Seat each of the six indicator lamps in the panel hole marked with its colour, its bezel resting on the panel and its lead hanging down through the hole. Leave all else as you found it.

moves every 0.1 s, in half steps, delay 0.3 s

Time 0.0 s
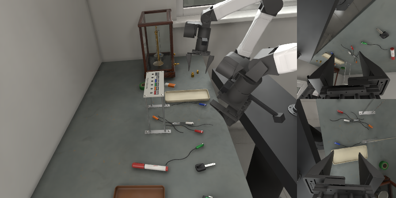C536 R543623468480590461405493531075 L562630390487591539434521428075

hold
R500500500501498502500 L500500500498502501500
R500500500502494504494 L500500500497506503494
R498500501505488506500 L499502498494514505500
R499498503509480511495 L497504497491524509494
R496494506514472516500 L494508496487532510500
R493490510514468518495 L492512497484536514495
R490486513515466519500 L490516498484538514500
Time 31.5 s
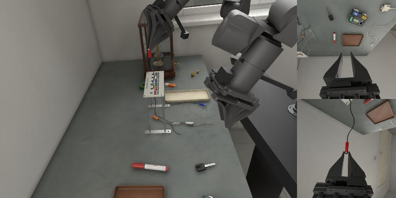C536 R491568417428555457552501414012 L537592344456590497508501400024

R495520504
R497520508
R498522510
hold
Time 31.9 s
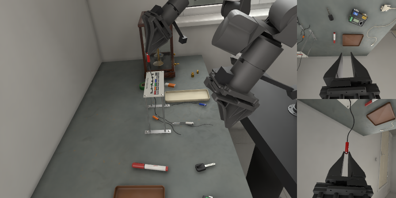C536 R490573417428555457552501414012 L537592344456590497508501400024

R497506503
R498500501
hold
hold
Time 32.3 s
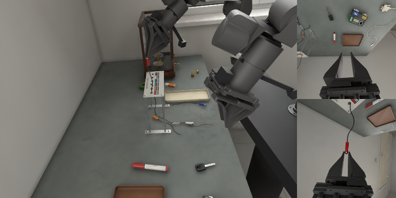C536 R489576419428555457552501414012 L537592344456590497508501400024

R498506501498500501500
R497518503498502501500
R494540511497504499500
R490562522495504498500
R490580522495506498500
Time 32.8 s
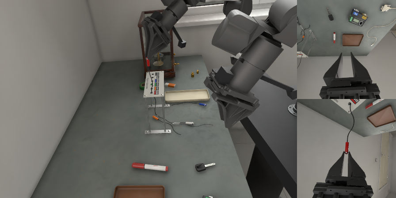C536 R489577419428555457551500414012 L537592344456590497508501400024

R499590512495506498500
R506586499495506498500
R510576493496506500500
R507558492496504500500
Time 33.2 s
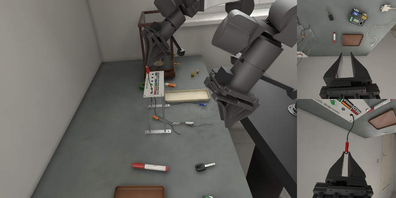C536 R488588422428555458549498413012 L537592344456590497508501400024

R505540496
R502522499498502501500
hold
hold
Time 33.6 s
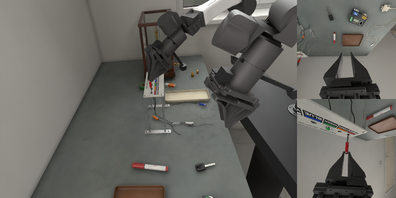C536 R489603421427554459546495411012 L537592344456590497508501400024

hold
R498500501
R498502501497502503500
R498502501
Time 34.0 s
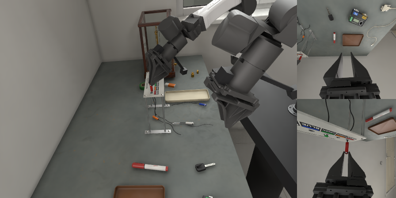C536 R489606421427554459546495411012 L537592344456590497508501400024

R496504502498500505500
R498504501
R497506499
R497508499
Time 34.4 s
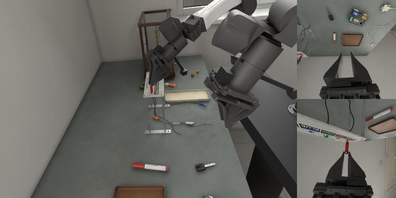C536 R489606422426553459545494411012 L537592344456590497508501400024

R498510501
R503512501500500500500
R506514504
R503516503
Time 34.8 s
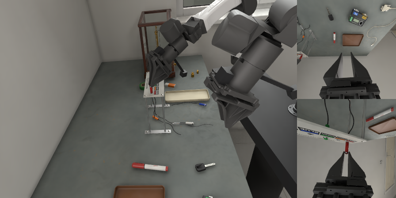C536 R489608422425552459545495411012 L537592344456590497508501400024

R502516499
hold
R502508499
hold
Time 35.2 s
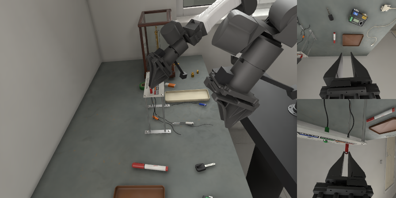C536 R489609422424551459545495411012 L537592344456590497508501400024

hold
R501512502
R501522502499500498500
R500524500
R499520498
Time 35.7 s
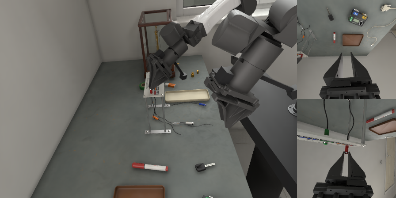C536 R489611422425551459545495411012 L537592344456590497508501400024

R499514498499500498500
R500506500
hold
hold
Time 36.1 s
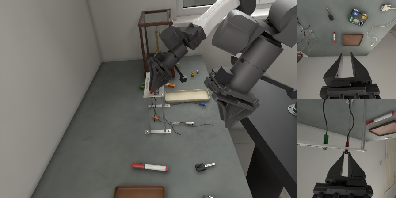C536 R488614422425552459545495411012 L537592344456590497508501400024

R502504499497500499510
hold
R502504499
hold
hold
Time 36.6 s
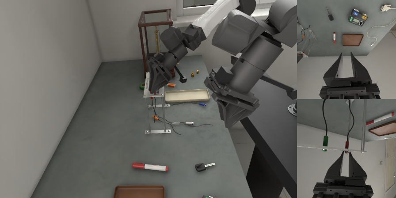C536 R488614422425551458545494411022 L537592344456590497508501400024

hold
R503502501504498498500
R505500502508496499500
R511494504517490499500
R516492506527486501500
R521488504531482501500
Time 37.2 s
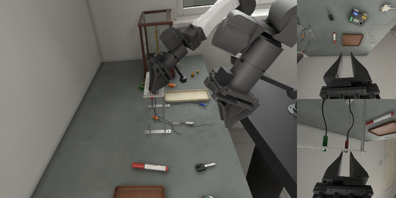C536 R489614422425552458546495411022 L537592344456590497508501400024

R525486502534478502500
R526488499536476502500
R528490498537476503500
R531492495537476503500
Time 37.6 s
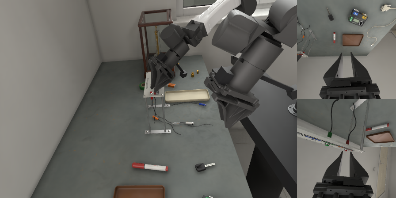C536 R492613422429558460554509416022 L537592344456590497508501400024

R532496494536476502500
R532500494534474502500
R534504493534474502503
R534508493534474502500
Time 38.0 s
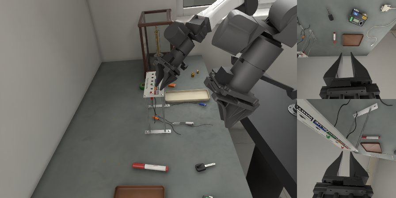C536 R497611421434566464566528431022 L537592344456590497508501400024

R533508492534474502500
R533512492534472502500
R532516494533472500500
R532520494533472500500
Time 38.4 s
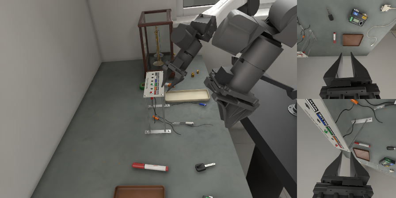C536 R504612420439573468576542451025 L537592344456590497508501400024

R533524496533472500500
R531528497531472501500
R531530497530470499500
R530534499532470499500
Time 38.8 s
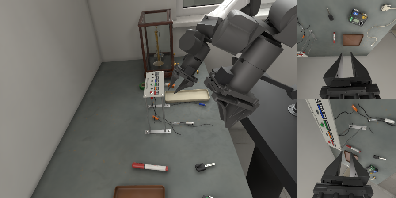C536 R510615419444578474582551476025 L537592344456590497508501400024

R529536500532470499500
R529540500530470499500
R528540503530468499500
R527540506530468499500
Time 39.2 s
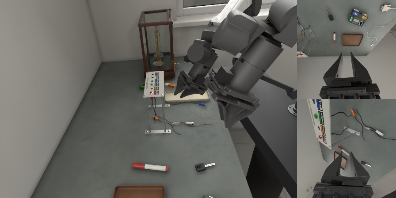C536 R515621418448583480585553502025 L537592344456590497508501400024

R524540505530468499500
R522544505530468499500
R521546508529468500500
R522546510528468498500
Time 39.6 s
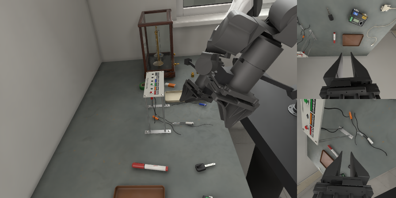C536 R521628419452587486581550530025 L537592344456590497508501400024

R521546513528468498500
R518548512530468498500
R516548512530468498500
R516548512528468498500
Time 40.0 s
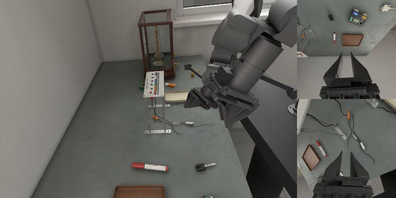C536 R525637420455589493573541555025 L537592344456590497508501400024

R517548514527468497500
R515548515527466497500
R513546514527466497500
R512542512527468497500
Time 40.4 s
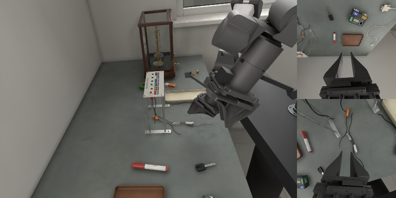C536 R528646423457590500560528575025 L537592344456590497508501400024

R511538510525472497500
R509532509521476497500
R508526507516480497500
R504518505512484497500
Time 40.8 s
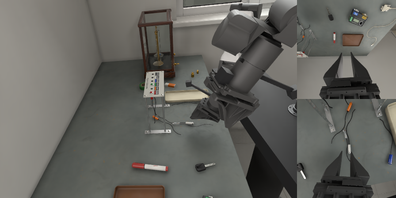C536 R531654425459591507543512590025 L537592344456590497508501400024

R503512503508490499500
hold
R500502500
hold
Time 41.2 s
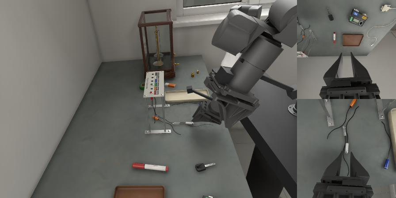C536 R532659426459591511531502595025 L537592344456590497508501400024

hold
R498508501
R498518501500500500496
R500526500
R500528500
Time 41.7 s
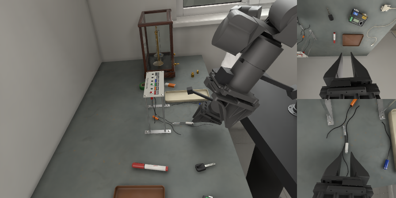C536 R532659426459591512531501595025 L537592344456590497508501400024

R501524502
R500518500
hold
hold
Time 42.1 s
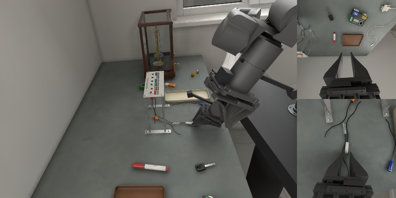C536 R532664427459591512531501595021 L537592344456590497508501400024

hold
R502504499499498498495
hold
R502504499499500498495
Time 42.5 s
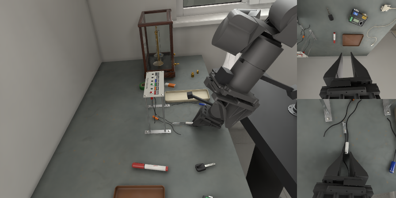C536 R532665427459590512531501595021 L537592344456590497508501400024

R503504501501500497495
R503504503501500497496
R503504503501500497497
hold
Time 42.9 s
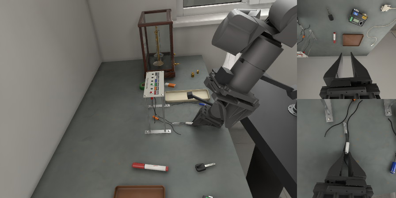C536 R532665426458590511531502595012 L537592344456590497508501400024

R503506503501500497497
R503506503501500497497
R503504503501500497497
R503504503501500497497
R503504503501500497497
R503504503501500497497
R506500504501502497497
R510490507498504496497
R510476508492512497505
R510460508485520500500
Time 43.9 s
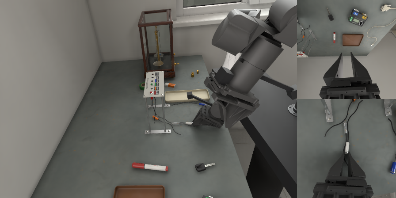C536 R532665426458590511531502595012 L537592344456590497508501400024

R507448510479528503500
R504438514477532504500
R502430514475534503500
R499426513473534503500
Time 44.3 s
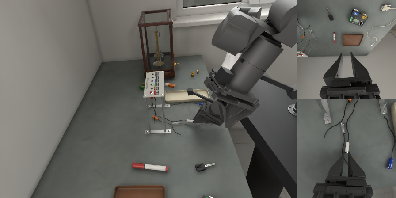C536 R533661427460591510537507593012 L537592344456590497508501400024

R496420515473534503500
R491418515473534503500
R489414516473536503500
R488414516472536502500
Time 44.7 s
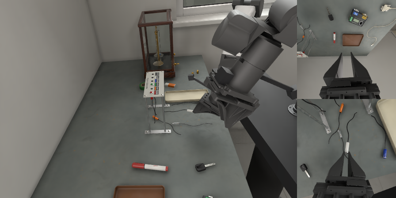C536 R533648430459591504555522580012 L537592344456590497508501400024

R488412518472534502500
R486412522473534503500
R486412524473534503500
R486414522472534502500
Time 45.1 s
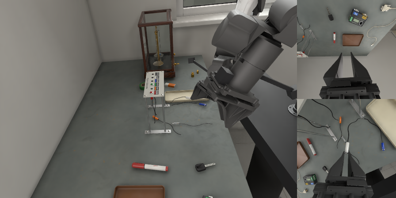C536 R531632432457590497571536561012 L537592344456590497508501400024

R484414523472534502500
R479416522472534502500
R477418526472534502500
R475418527470532502500
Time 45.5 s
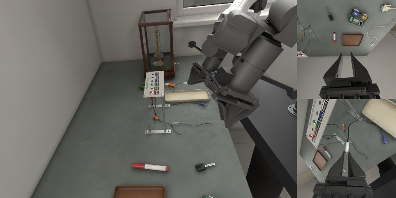C536 R528616436454588491581546536012 L537592344456590497508501400024

R475420527470532502500
R474426525470532502500
R473430523470532502500
R470432522470532502500
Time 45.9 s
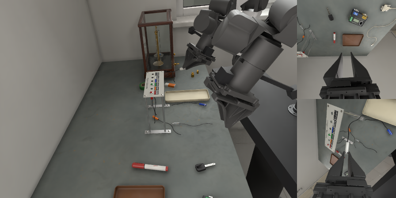C536 R524600441450585485585551509012 L537592344456590497508501400024

R469436523470532502500
R467440524470532502500
R466444522470532502500
R463450521470530502500
